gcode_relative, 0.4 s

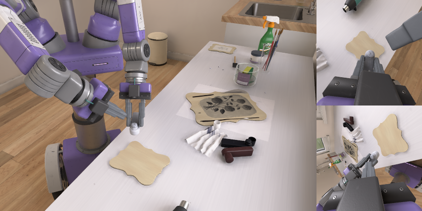R 551 100 934, -18 68 -71, 18 -69 -70, 0. L 520 147 866, 54 -19 -82, -34 -94 0, 28. Camera 1103 30 1332, -79 26 -56, 31 95 0

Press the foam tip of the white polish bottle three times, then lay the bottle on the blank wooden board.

T1 G91 G1 X18.2 Y-67.9 Z25.4
T2 G91 G1 X51.8 Y-4.3 Z-21.9 A0.0 B0.0 C-1.6 S0.3
